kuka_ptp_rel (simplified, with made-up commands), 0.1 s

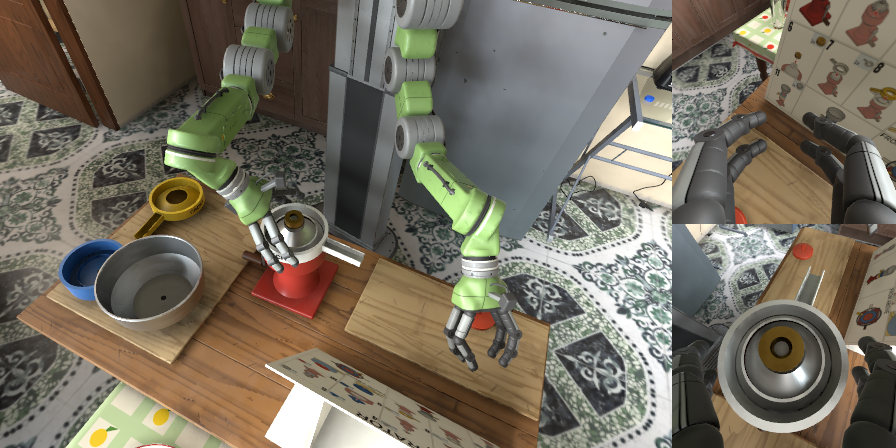R joints -26 41 30 29 86 -129 46, 525 190 195, -35 52 -78, 83 56 0, 126, tips 19 -87 138, 18 87 139, -18 87 139, -18 -87 138. L joints 44 -9 56 61 21 -75 111, 517 615 150, 51 49 -71, 69 -72 0, 40, tips 18 28 147, 18 -28 147, -18 -28 146, -18 28 146. Torso joints 734. Base. Camera 902 520 807, -56 -33 -76, -57 82 5

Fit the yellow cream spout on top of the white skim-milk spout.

R: PTP_REL {A1 0.44, A2 0.11, A3 1.75, A4 -0.89, A5 1.33, A6 -1.76, A7 1.46}
L: GRIP(39.8)
